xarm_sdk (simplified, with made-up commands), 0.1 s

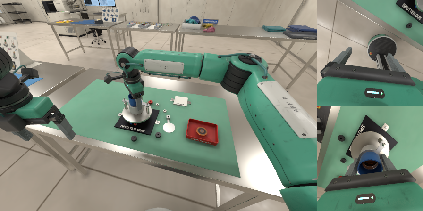R 583 93 114, -1 0 -100, 88 47 0, 69. L 347 299 207, 0 0 -100, 0 -100 0, 110. Camera 138 0 503, 74 -2 -68, -3 -100 0
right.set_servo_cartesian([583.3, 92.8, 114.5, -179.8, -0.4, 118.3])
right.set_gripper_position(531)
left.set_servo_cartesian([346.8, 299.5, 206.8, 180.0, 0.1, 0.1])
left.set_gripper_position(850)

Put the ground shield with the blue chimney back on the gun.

right.set_servo_cartesian([583.4, 92.9, 110.5, -179.8, -0.4, 118.3])
right.set_gripper_position(453)
left.set_servo_cartesian([346.5, 299.4, 206.9, 180.0, 0.0, 0.1])
